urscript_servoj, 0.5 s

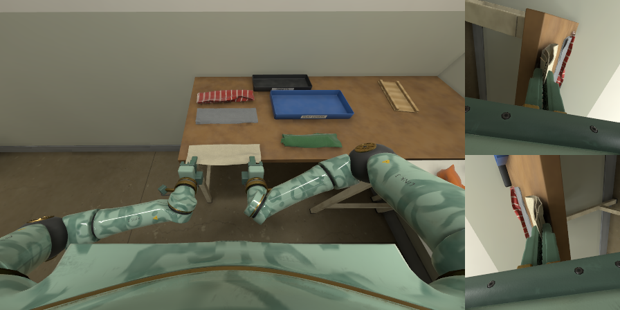R joints 65 19 -122 109 22 -122 70, 444 -76 21, 94 0 -35, -35 -2 -94, 3. L joints 28 39 -78 115 -17 -87 27, 444 149 19, 93 0 -36, 36 -1 93, 4. Torso joints 325. Base. Head 0 58. Camera 140 0 546, 53 0 -85, 0 -100 0
servoj([1.1415, 0.3390, -2.1348, 1.9033, 0.3764, -2.1265, 1.2229]) # right
rq_move(248) # right
servoj([0.4827, 0.6793, -1.3566, 2.0069, -0.3028, -1.5170, 0.4790]) # left
rq_move(247) # left
set_torso([0.325])
set_base([0.000, 0.000, 0.0000])
set_head([0.0017, 1.0120])

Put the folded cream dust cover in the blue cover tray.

servoj([1.1420, 0.3413, -2.1305, 1.9088, 0.3781, -2.1311, 1.2204]) # right
rq_move(255) # right
servoj([0.4994, 0.6845, -1.3697, 2.0184, -0.2813, -1.5327, 0.4831]) # left
rq_move(248) # left
set_base([0.000, 0.000, -0.0001])
set_head([0.0032, 1.0116])
